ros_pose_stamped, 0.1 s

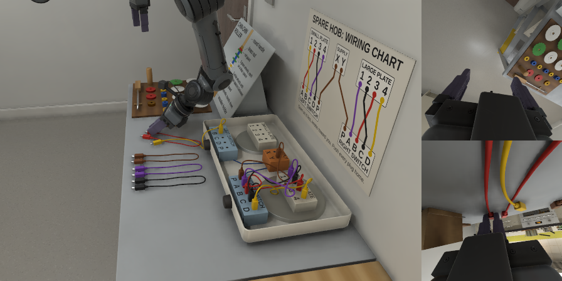R 53 -283 20, -57 45 -68, -62 -78 0, 11. L 214 238 215, 0 0 -100, 0 -100 0, 94. Base. Camera -260 -1206 589, 42 73 -54, 87 -49 1
right_pose: {position: {x: 0.0528, y: -0.2827, z: 0.0201}, orientation: {x: -0.866, y: 0.301, z: 0.377, w: 0.131}}
right_gripper: {position: 0.0107}
left_pose: {position: {x: 0.2144, y: 0.2385, z: 0.2151}, orientation: {x: 1.000, y: 0.000, z: 0.000, w: 0.000}}
left_gripper: {position: 0.0940}
base: {forward: 0.0000, left: 0.0000, turn_left: 0.000}

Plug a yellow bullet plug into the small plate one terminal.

right_pose: {position: {x: 0.0500, y: -0.2857, z: 0.0356}, orientation: {x: -0.866, y: 0.301, z: 0.376, w: 0.131}}
right_gripper: {position: 0.0000}
base: {forward: -0.0001, left: -0.0001, turn_left: 0.000}
